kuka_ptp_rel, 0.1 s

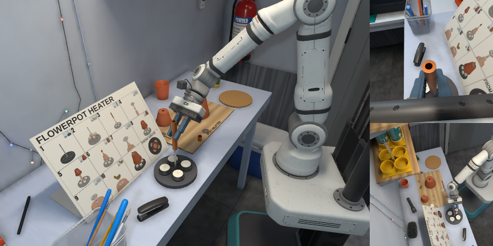R joints 8 7 131 73 48 57, 501 100 981, 38 67 -64, 87 -49 0, 18. Torso joints 410. Camera 366 763 1500, 12 -81 -57, -99 -15 0

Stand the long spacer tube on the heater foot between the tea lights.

PTP_REL {A1 0.03, A2 1.65, A3 0.66, A4 2.08, A5 -0.52, A6 -3.08}
GRIP(12.5)
